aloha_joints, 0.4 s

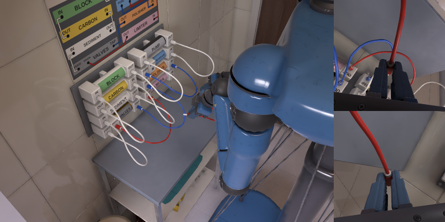R joints 24 -9 109 29 -64 21, 505 -297 846, 70 17 -70, 50 59 64, 13. L joints -49 -1 133 -26 -108 65, 391 -2 978, 54 2 -84, -42 87 -25, 13. Torso joints 683. Base. Camera -64 728 1831, 45 -56 -70, -81 -59 -5
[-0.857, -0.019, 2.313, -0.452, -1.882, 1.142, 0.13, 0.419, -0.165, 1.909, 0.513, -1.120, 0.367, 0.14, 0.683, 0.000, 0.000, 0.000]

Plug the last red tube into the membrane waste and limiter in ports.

[-0.855, 0.291, 2.074, -0.392, -1.885, 0.838, 0.00, 0.527, 0.018, 1.684, 0.952, -1.329, 0.032, 0.00, 0.683, 0.000, 0.000, 0.000]
